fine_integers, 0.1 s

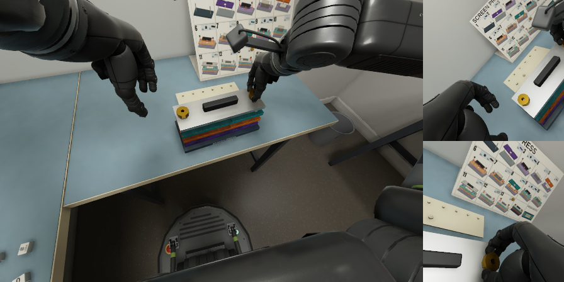R 461 -209 123, 0 0 -100, 96 -26 0, 24, tips 15 26 124, 25 63 125, 6 67 126, -10 43 56, -22 41 51. L 380 52 220, 0 0 -100, -99 15 0, 42, tips 15 -18 124, 23 -75 125, 6 -75 126, -10 -40 66, -22 -39 59. Base. Camera 179 -16 400, 47 -13 -87, -20 -98 5
46063,-20926,12265,-24967,-19054,-62,2376,1461,2617,12427,2514,6312,12505,584,6674,12600,-980,4326,5562,-2166,4140,5094,38002,5225,22012,-20462,23823,29,4192,1547,-1810,12440,2349,-7500,12530,615,-7503,12562,-1024,-4003,6614,-2162,-3880,5942,0,0,0

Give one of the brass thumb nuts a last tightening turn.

45969,-20923,12248,-20344,-23905,-42,2598,1467,2469,12425,2511,6517,12506,582,6831,12595,-995,4271,5571,-2128,4139,5097,38014,5226,22001,-20460,23820,38,4194,1525,-1766,12440,2396,-7541,12527,612,-7510,12559,-1031,-4002,6537,-2131,-3872,5945,-10,-1,0
